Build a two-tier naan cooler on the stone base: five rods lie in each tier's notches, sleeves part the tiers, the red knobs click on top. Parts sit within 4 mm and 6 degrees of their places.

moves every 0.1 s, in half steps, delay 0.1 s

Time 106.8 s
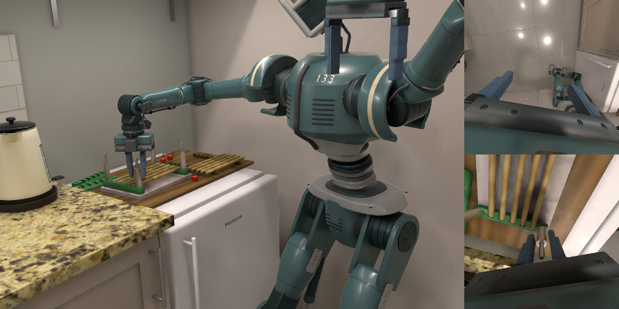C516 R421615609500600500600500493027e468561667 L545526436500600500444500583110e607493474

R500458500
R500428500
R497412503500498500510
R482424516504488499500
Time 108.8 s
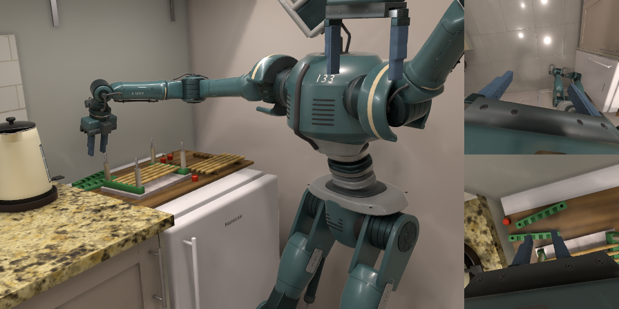C516 R378610647474595518553499585037e463559662 L545526436500600500444500583110e607493474

R466576526504476507500
R482564514501486504500
R491544505501494502500
R498522501
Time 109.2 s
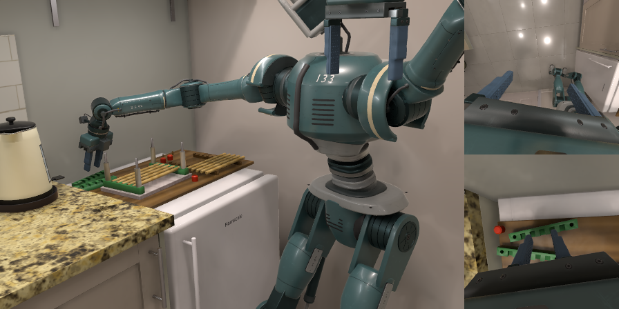C516 R374622650470594516545499589037e463563660 L545526436500600500444500583110e607493474

hold
hold
hold
R501512502
R501522502
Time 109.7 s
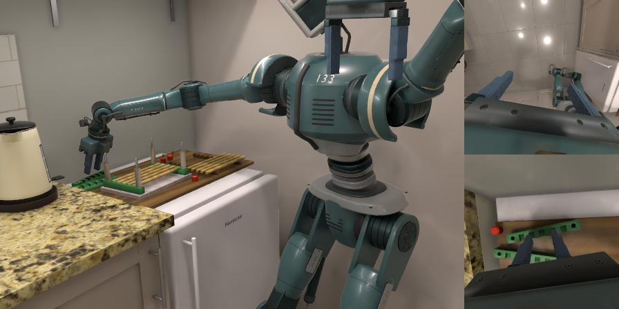C516 R374623650470594516545499589037e463564660 L545526436500600500444500583110e607493474

R500526500
R500522500
R500516500
R500508500
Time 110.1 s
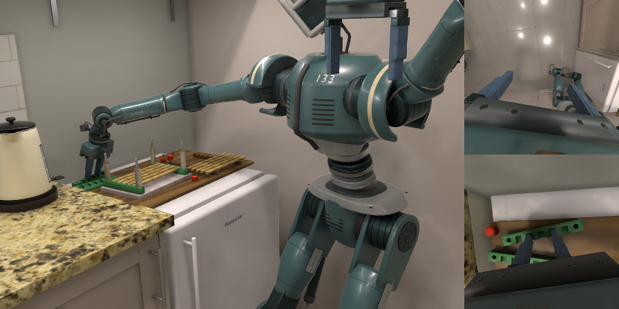C516 R374628650470594516546499589037e463565659 L545526436500600500444500583110e607493474

hold
hold
R500500500498500501491
hold
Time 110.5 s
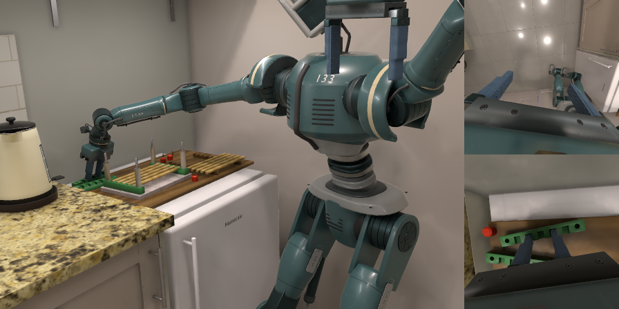C516 R374628650470594516545500589037e463565659 L545526436500600500444500583110e607493474

R500500500500500500500
hold
hold
R500500500500500500492
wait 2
R500482500
R501460497500498500504
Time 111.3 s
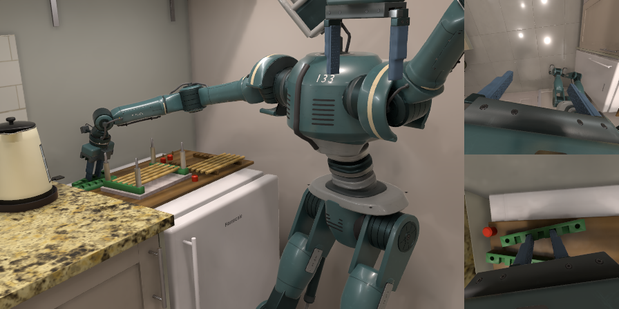C516 R374628650470594516545500589033e463565659 L545526436500600500444500583110e607493474

R506430494501492502500
R513412489500484500500
R520412483500474500500
R526426475500466500500
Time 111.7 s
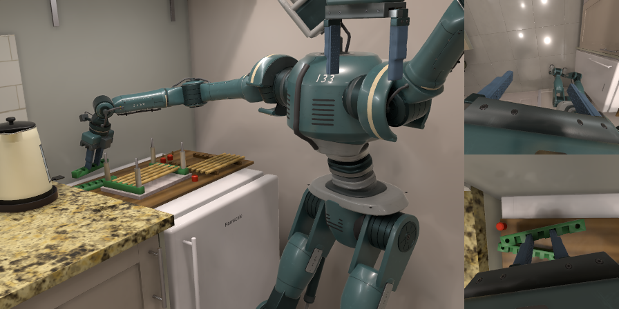C516 R377611648468594512535500594033e465559665 L545526436500600500444500583110e607493474

R529442472500462500500
R529450472499462498500
R529456472499462498500
R529458472500464500500
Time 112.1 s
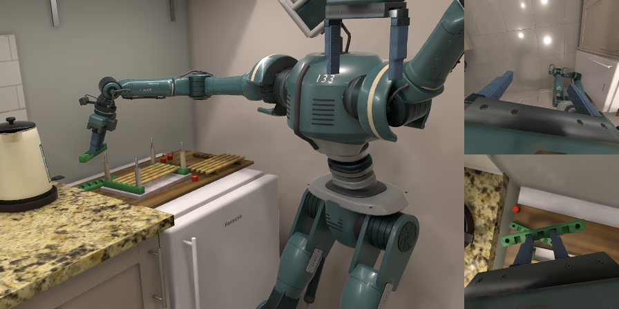C516 R382601643466594504511499599033e469556670 L545526436500600500444500583110e607493474

R529462472500464500500
R531466471500462500500
R531470471499462498500
R531472473500462500500
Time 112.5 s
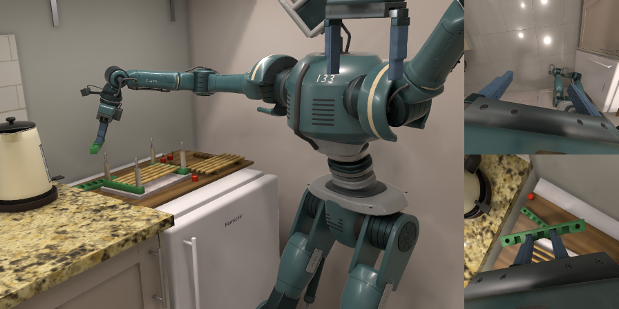C516 R388593637466594495484499599033e473553673 L545526436500600500444500583110e607493474

R531476473500462500500
R531478473500462500500
R531480471499462498500
R531482471499462498500
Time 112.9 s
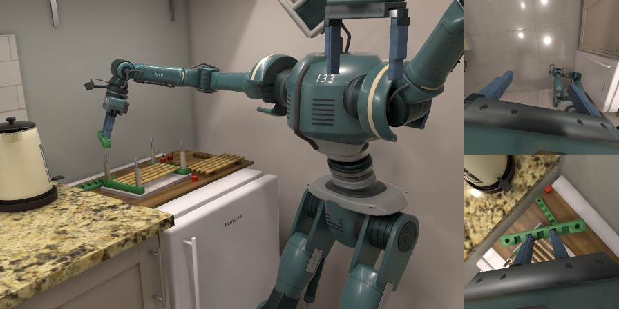C516 R396587630470594485454499589033e475552676 L545526436500600500444500583110e607493474

R531488473500464500500
R531492473500464500500
R533498473500462500500
R531506473499462498500
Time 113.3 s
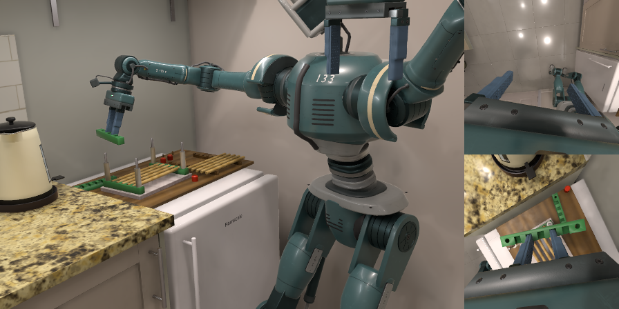C516 R402586624475594478431499573033e476551677 L545526436500600500444500583110e607493474

R530524476499466498500
R525538479500472500500
R517540488498482501500
R507534496
